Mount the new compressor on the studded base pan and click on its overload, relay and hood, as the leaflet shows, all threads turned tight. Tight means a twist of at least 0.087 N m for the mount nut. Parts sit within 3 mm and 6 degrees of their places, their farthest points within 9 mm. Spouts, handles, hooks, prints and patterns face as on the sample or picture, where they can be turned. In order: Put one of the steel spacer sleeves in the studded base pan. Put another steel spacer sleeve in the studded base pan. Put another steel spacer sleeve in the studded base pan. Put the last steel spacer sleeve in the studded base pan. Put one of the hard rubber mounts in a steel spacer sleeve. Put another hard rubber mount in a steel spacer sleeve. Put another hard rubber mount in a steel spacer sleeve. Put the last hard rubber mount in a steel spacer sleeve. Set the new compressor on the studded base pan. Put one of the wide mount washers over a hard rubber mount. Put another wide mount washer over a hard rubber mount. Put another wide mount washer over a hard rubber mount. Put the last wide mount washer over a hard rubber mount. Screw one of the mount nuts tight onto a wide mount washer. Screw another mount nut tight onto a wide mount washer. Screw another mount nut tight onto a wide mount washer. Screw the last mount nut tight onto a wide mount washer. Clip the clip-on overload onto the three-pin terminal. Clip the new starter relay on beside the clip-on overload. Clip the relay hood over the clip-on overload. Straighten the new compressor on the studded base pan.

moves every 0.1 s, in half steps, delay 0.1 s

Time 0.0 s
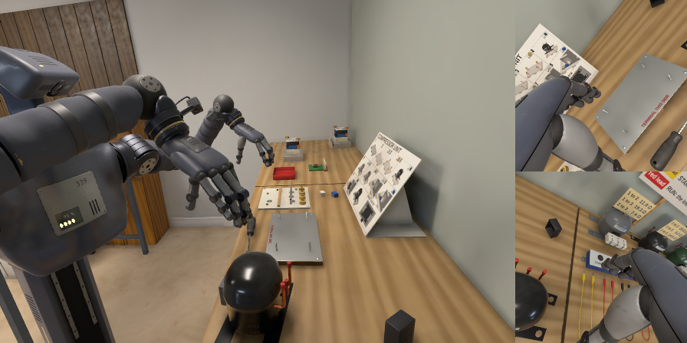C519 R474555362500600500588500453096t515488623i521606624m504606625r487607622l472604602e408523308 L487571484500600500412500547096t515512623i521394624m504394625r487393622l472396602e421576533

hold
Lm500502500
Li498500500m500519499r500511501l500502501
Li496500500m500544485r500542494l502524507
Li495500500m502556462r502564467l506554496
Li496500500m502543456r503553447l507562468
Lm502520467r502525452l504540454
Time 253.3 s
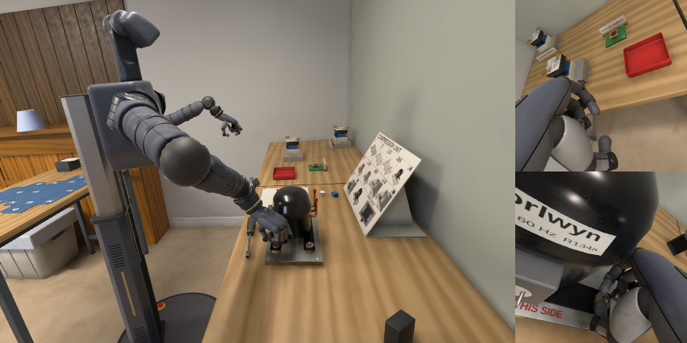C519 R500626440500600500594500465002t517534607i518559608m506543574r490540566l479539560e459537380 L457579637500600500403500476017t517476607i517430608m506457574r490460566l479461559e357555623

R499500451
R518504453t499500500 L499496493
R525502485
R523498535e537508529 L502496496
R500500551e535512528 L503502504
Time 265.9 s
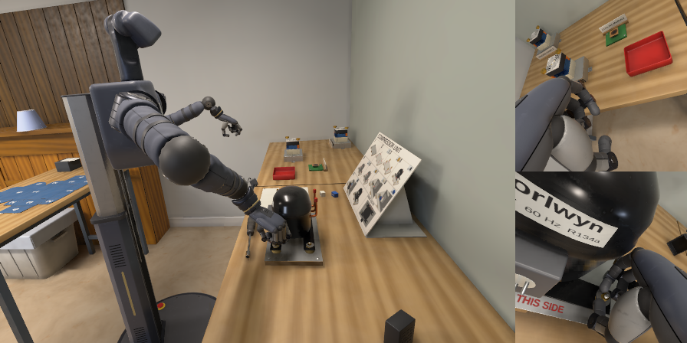C519 R500626437500600499594500466002t519535607i518560608m506543575r490540566l478539560e458536378 L456579638500600500403500476017t517476607i517430608m506457574r490460566l479461559e357555623

R516502485 L498496495
R525500523i500499500e528504520
R516500541
R497498539i500499500
R483498523t508501501i500501500 L501502503
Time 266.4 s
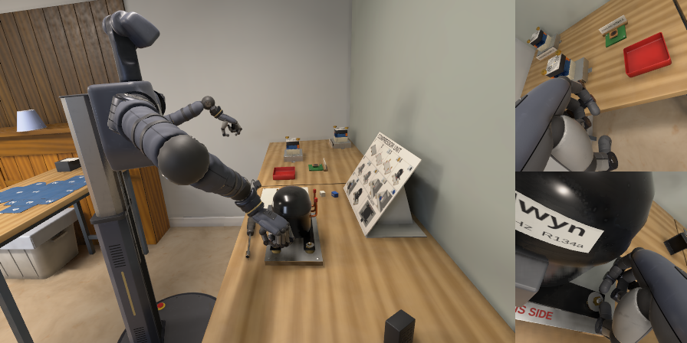C519 R502627437500600499593500464001t509535606i518559608m506543575r490540566l478539560e460536380 L457578636500600500403500477017t517476607i517430608m506457574r490460566l479461559e358555624

R477498498t510500501 L498502504
R483500474t506500500i501496498 L496502505
R501502474t501500499i501494497
R513500486t499500500i501494497 L500498496
R509500509
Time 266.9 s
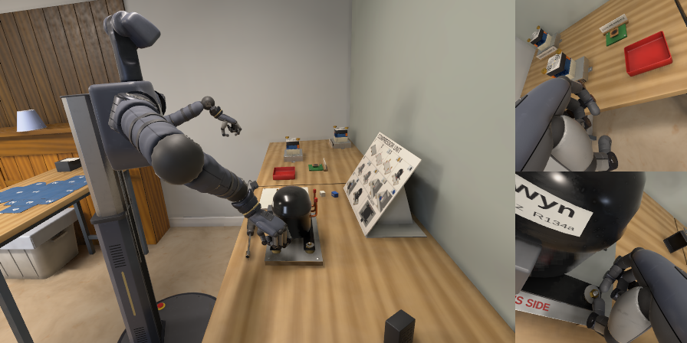C519 R501626434500600500594500466002t519534606i519559607m506543575r490540566l478539560e457535378 L456578637500600500403500476017t517476607i517430608m506457574r490460566l479461559e357555623

R501500521i499500500
Ri499501501
R500500504
R500500500
hold
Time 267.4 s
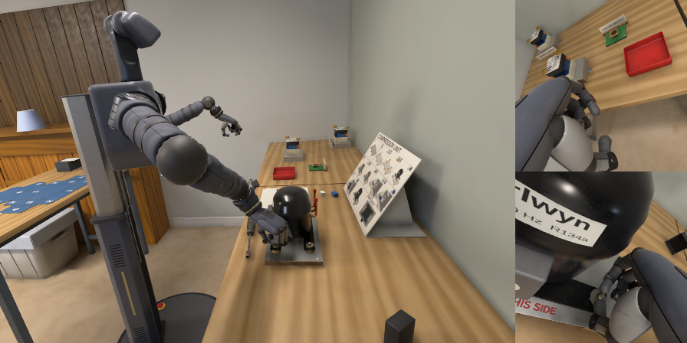C519 R501626437500600500594500465001t517535607i518559608m506543575r490540566l478539560e458536379 L456578637500600500403500476017t517476607i517430608m506457574r490460566l479461559e357555624

Rt500500499
R501500503
R498500513
R495500520
R487500498
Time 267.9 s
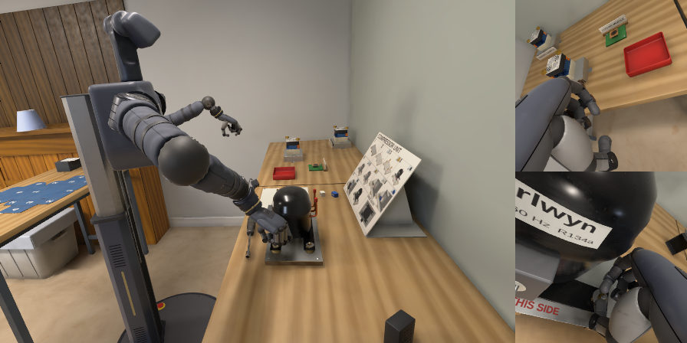C519 R501626439500600500594500465002t517535606i518560608m506543575r490540566l478539560e460537380 L456578637500600500403500476017t517476607i517430608m506457574r490460566l479461559e357555624

R483500470t500500501
R495502464
R513502477e497488496
R525500508
R525500536
